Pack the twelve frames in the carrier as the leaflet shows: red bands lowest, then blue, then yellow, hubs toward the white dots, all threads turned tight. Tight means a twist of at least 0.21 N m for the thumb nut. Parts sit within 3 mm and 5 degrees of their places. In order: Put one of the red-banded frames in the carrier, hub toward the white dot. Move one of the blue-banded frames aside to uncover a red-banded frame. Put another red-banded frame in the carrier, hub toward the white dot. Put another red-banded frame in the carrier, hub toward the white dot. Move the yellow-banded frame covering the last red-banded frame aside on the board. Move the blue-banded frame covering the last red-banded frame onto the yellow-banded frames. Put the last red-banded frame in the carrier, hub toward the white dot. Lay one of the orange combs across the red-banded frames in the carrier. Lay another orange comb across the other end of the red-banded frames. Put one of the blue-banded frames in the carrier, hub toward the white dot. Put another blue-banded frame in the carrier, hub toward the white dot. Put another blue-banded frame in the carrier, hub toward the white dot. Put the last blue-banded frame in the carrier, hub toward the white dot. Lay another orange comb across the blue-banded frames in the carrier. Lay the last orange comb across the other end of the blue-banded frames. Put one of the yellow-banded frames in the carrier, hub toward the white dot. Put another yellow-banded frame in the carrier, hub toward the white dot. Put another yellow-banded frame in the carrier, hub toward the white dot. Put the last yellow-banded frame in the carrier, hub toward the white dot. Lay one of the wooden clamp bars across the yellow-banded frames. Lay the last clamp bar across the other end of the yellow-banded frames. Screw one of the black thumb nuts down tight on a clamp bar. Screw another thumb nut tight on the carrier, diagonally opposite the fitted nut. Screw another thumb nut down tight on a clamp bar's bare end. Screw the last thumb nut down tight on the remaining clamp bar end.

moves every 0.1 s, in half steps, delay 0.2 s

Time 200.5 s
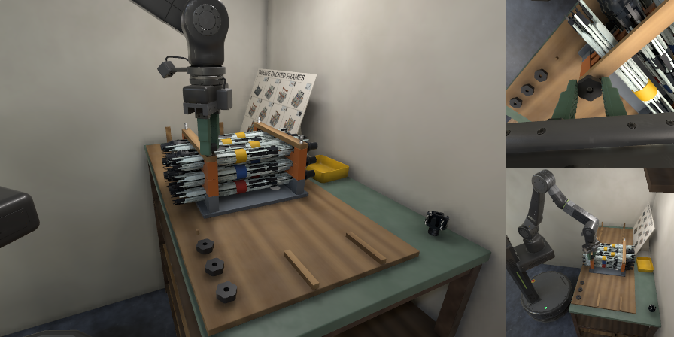C522 R478547384499600500532500595030e405431380

R498502501500604500500
R498502501500614500500
R498502501501616502500
R498502501501616502500
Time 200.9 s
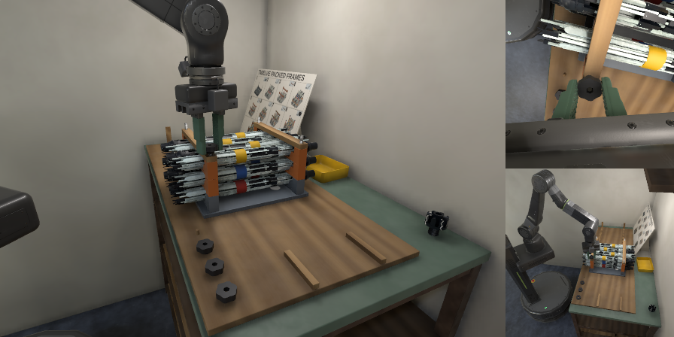C522 R478547384500600501586500550030e405431380

R498502501500618500500
R498502501500618500500
R498502501501616502500
R498502501500616500500
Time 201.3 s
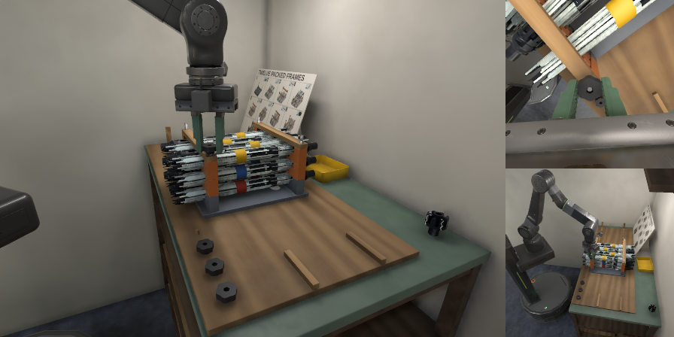C522 R478547384500600501594500466030e405431380

R498502501500616500500
R498502501502616499500
R498502501502618499500
R498502501502618499500
